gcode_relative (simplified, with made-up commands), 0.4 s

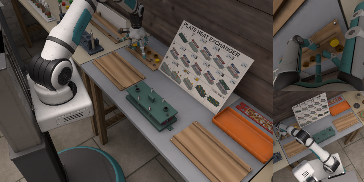R 586 384 38, 7 1 -100, 97 21 7, 24, tips 0 -20 133, 112 -36 130, 12 16 133, -12 16 133, -113 -36 129. Base. Camera 50 -701 886, 31 63 -71, 90 -43 2

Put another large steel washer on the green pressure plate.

G91 G1 X-0.2 Y-0.8 Z-9.8 A0.0 B0.0 C0.0 S23.6
